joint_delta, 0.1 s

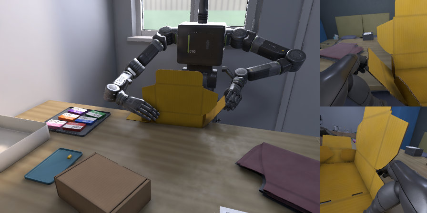R joints 56 25 -39 39 116 -78 -59, 569 -153 840, -26 61 -75, 56 73 40, 96, tips 12 -20 120, 21 104 125, 4 104 125, -12 104 122, -28 103 103. L joints 50 68 -83 133 -15 -51 126, 430 171 875, 42 -51 -75, -91 -27 -32, 83, tips 15 2 124, 21 -96 125, 4 -96 126, -12 -97 121, -28 -96 107. Torso joints 275. Base. Camera 1518 175 1321, -88 -26 -40, -28 96 0

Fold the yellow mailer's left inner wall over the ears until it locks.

R484465526412523473372485t484528504i500500500m500500500r500500500l500500500 L470456503511469391515499t500500500m500500500r500500500l500498500 T499 B500500500
